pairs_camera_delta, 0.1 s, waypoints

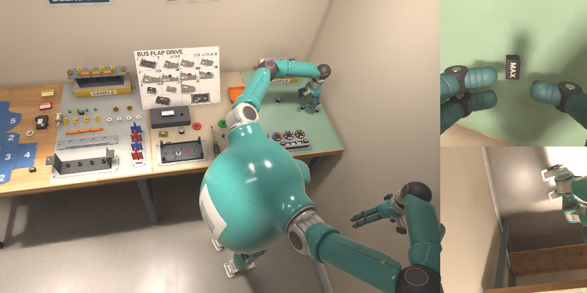R 554 267 1044, -8 55 83, -99 3 -12, 126, tips 0 -75 146, 12 74 147, -12 74 147. L 471 -242 1607, -12 52 85, -64 -69 33, 27, tips 0 23 129, 12 -21 131, -12 -22 130. Base. Camera 1217, 8 -55 -83

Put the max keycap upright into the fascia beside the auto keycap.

R: position x=+0 y=+0 z=+0 rotation rx=+0.4 ry=+0.2 rz=+0.3 index index_x=+0 index_y=+0 index_z=+0 middle middle_x=+0 middle_y=+0 middle_z=+0 | L: position x=-2 y=+11 z=+17 rotation rx=+0.0 ry=+0.1 rz=+0.3 grip=+1 thumb thumb_x=+0 thumb_y=+0 thumb_z=+0 index index_x=+0 index_y=+0 index_z=+0 middle middle_x=+0 middle_y=+1 middle_z=+0 | base forward=+0 left=+0 turn_left=+0.0
